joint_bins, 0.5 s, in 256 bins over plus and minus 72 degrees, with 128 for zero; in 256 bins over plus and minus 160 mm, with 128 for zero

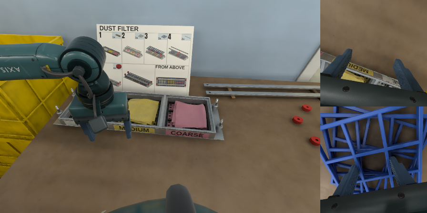R joints 74 89 -87 63 -85 79 -130, 326 -688 37, -1 0 -100, 97 23 -1, 62. L joints 100 49 -93 128 -83 90 -90, 346 161 134, 0 1 -100, -20 98 1, 83. Torso joints 271. Base. Head 6 43. Camera 112 8 465, 73 7 -68, 10 -100 0

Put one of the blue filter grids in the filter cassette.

134 130 137 131 122 141 130 115 128 128 128 128 128 128 128 192 128 128 128 128 128 128
